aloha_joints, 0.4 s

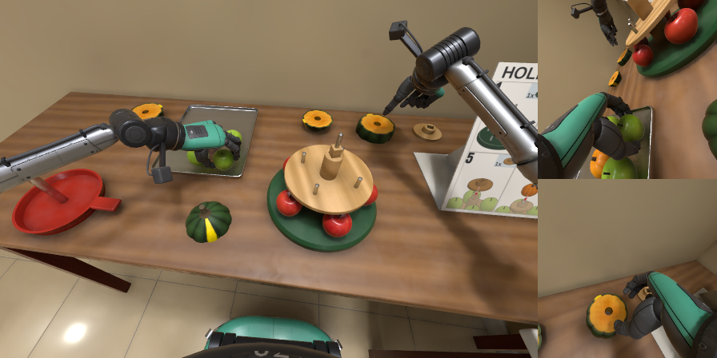R joints 60 40 -40 89 24 -86 81, 660 -295 110, 28 17 -95, 65 -76 5, 50, tips 15 14 125, 23 79 125, 7 79 125, -10 40 66, -21 39 59. L joints 56 66 -61 114 80 -37 -26, 506 152 37, 29 -10 -95, -44 87 -23, 46, tips 15 -15 124, 24 -76 125, 6 -77 125, -10 -43 56, -22 -42 51. Torso joints 246. Base. Head 4 44. Camera 134 6 431, 62 5 -78, 7 -100 -1
[0.975, 1.156, -1.058, 1.995, 1.402, -0.647, -0.457, 0.48, 0.015, -0.015, 0.124, 0.024, -0.076, 0.125, 0.006, -0.077, 0.125, -0.010, -0.043, 0.056, -0.022, -0.042, 0.051, 1.054, 0.705, -0.700, 1.555, 0.422, -1.496, 1.414, 0.52, 0.015, 0.014, 0.125, 0.023, 0.079, 0.125, 0.007, 0.079, 0.125, -0.010, 0.040, 0.066, -0.021, 0.039, 0.059, 0.246, 0.000, 0.000, 0.000, 0.069, 0.774]

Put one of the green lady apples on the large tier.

[0.975, 1.156, -1.058, 1.994, 1.403, -0.647, -0.458, 0.33, 0.016, -0.031, 0.122, 0.023, -0.069, 0.125, 0.006, -0.070, 0.124, -0.011, -0.043, 0.056, -0.022, -0.041, 0.051, 1.153, 0.566, -0.727, 1.207, 0.230, -1.587, 1.616, 0.53, 0.015, 0.014, 0.125, 0.023, 0.080, 0.125, 0.007, 0.079, 0.125, -0.010, 0.040, 0.065, -0.021, 0.039, 0.060, 0.246, 0.000, 0.000, 0.000, 0.069, 0.774]
